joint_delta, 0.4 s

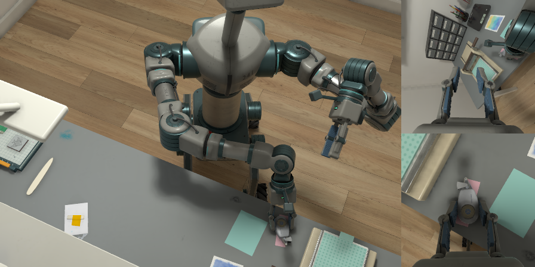R joints 126 -5 -90 69 -109 82 73, 674 137 22, 51 5 -86, 6 -100 -2, 41. L joints 115 45 -30 108 -107 97 -42, 601 229 309, 79 -36 -49, -57 -14 -81, 34. Torso joints 67. Base. Camera 1230 -123 1361, -55 2 -84, 2 100 0

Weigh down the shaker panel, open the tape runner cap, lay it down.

R498503499505499499502490 B500500500
